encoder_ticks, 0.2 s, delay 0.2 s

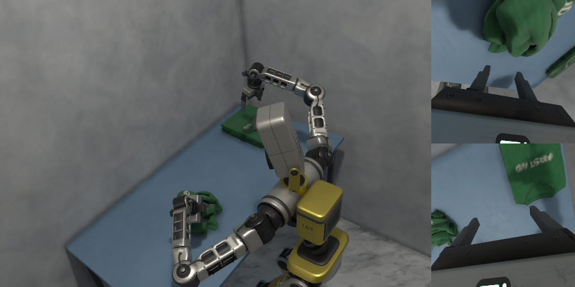R joints 138 50 -122 70 -71 93 -158, 516 -394 343, 25 -4 -97, -14 -99 0, 110. L joints 64 69 -58 122 -75 73 -103, 376 177 147, 6 -55 -83, 46 -73 51, 54. Torso joints 360. Base. Camera -495 917 1404, 56 -56 -61, -77 -63 -13
3618,2618,655,2845,1244,3103,251,110,2776,2833,1384,3431,1192,2876,877,54,360,0,0,2048

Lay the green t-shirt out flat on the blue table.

3618,2618,655,2845,1244,3104,251,110,2966,2735,1200,3434,1186,2918,868,54,360,0,0,2048
